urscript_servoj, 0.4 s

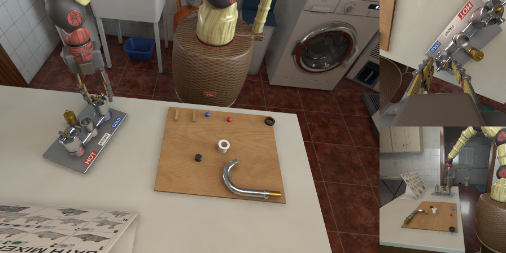R joints 44 12 32 90 0 46 -69, 435 -387 130, -1 0 -100, 44 -90 0, 50. Torso joints 205. Camera 952 -96 686, -60 1 -80, -5 100 5
servoj([0.7627, 0.2129, 0.5520, 1.5758, -0.0083, 0.8039, -1.2091])
rq_move(159)
set_torso([0.205])

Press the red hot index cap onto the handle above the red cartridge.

servoj([0.7607, 0.2010, 0.5448, 1.5791, -0.0081, 0.8195, -1.2072])
